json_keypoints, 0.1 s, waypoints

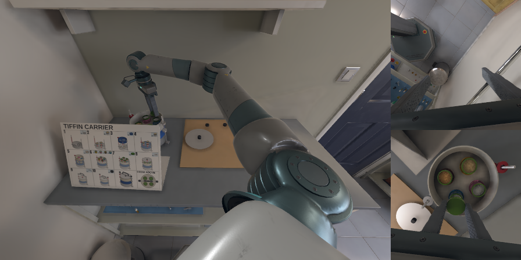R 713 -326 1055, -1 -6 -100, 99 -11 0, 45. L 198 555 1193, 0 0 -100, 0 100 0, 128. Base. Head -45 41. Camera 113 -58 1462, 53 -53 -66, -70 -71 0
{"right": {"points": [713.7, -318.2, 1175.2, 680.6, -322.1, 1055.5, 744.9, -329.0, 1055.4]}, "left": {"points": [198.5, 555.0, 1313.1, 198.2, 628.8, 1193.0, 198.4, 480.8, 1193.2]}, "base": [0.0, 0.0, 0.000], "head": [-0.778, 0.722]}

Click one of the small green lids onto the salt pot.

{"right": {"points": [713.1, -319.3, 1153.2, 685.1, -323.5, 1033.4, 739.7, -329.0, 1033.4]}, "left": {"points": [198.5, 554.1, 1313.4, 198.3, 628.0, 1193.4, 198.5, 480.0, 1193.5]}, "base": [0.0, 0.2, 0.000], "head": [-0.765, 0.720]}
